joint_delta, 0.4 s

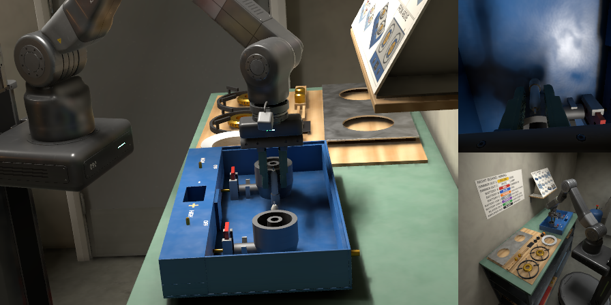R joints 10 54 74 0 51 -118, 613 -159 883, 0 0 -100, -95 -32 0, 22. Torso joints 499. Base. Camera 1037 -1394 1416, -36 87 -34, 93 35 -8

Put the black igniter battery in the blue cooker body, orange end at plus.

R500470496500534502500 B500500500
